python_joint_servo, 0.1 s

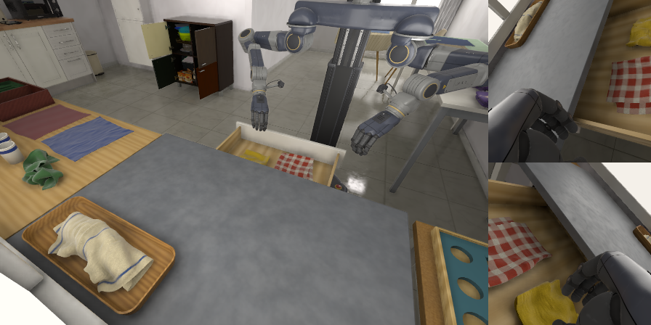R joints 101 80 -121 126 59 -28 5, 359 -245 840, 12 7 -99, 86 50 14, 30, tips 15 24 125, 21 69 126, 4 69 125, -13 70 121, -27 72 109. L joints 66 90 -98 114 83 -46 5, 440 166 914, 0 0 -100, -71 70 0, 30, tips 15 -24 125, 21 -70 126, 4 -69 126, -13 -70 122, -27 -72 109. Torso joints 534. Base. Camera 1194 89 1364, -69 -35 -64, -46 89 1
right.servo_j([1.756, 1.390, -2.104, 2.201, 1.022, -0.483, 0.092])
right.gripper.move(0.030)
right.move_thumb(0.015, 0.024, 0.125)
right.move_index(0.021, 0.069, 0.126)
right.move_middle(0.004, 0.069, 0.125)
right.move_ring(-0.013, 0.070, 0.121)
right.move_little(-0.027, 0.072, 0.109)
left.servo_j([1.149, 1.565, -1.703, 1.991, 1.451, -0.808, 0.096])
left.gripper.move(0.030)
left.move_thumb(0.015, -0.024, 0.125)
left.move_index(0.021, -0.070, 0.126)
left.move_middle(0.004, -0.069, 0.126)
left.move_ring(-0.013, -0.070, 0.122)
left.move_little(-0.027, -0.072, 0.109)
torso.move(0.534)
base.move(0.000, 0.000, 0.000)

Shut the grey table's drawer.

right.servo_j([1.752, 1.389, -2.102, 2.198, 1.023, -0.484, 0.093])
left.servo_j([1.146, 1.564, -1.704, 1.987, 1.451, -0.808, 0.094])
left.move_thumb(0.015, -0.025, 0.125)
left.move_index(0.021, -0.069, 0.126)
left.move_little(-0.027, -0.071, 0.109)
base.move(-0.056, -0.007, 0.000)
